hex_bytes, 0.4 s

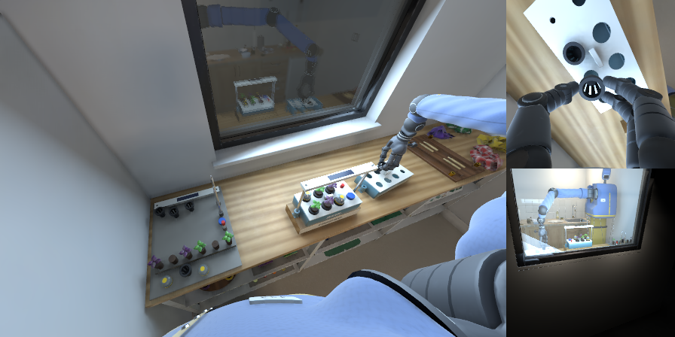R 751 733 711, 1 100 0, -19 0 -98, 39, tips 0 -31 177, 15 30 178, -15 31 178. Base. Camera 885, 0 74 68, 100 1 0

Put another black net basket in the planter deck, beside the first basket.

7FF7FB90D800800800D6A800800800800800800800800800800800800
